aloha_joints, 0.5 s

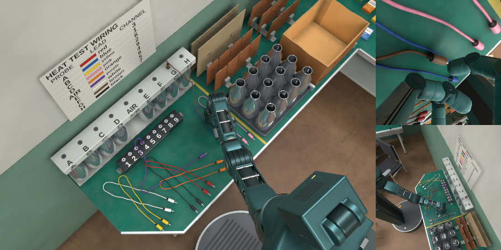R joints 36 42 50 4 -86 146, 431 -302 31, -54 2 -84, -84 3 54, 32, tips 0 30 107, 18 11 136, -19 11 137. Torso joints 646. Base. Camera 190 252 1505, 24 -30 -92, -77 -64 1
[0.631, 0.729, 0.873, 0.069, -1.501, 2.547, 0.21, 0.000, 0.030, 0.107, 0.018, 0.011, 0.136, -0.019, 0.011, 0.137, 0.646, 0.000, 0.000, 0.000]

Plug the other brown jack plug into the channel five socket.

[0.644, 0.778, 0.656, 0.056, -1.332, 2.622, 0.21, 0.000, 0.029, 0.105, 0.018, 0.010, 0.136, -0.019, 0.011, 0.136, 0.646, 0.000, 0.000, 0.000]
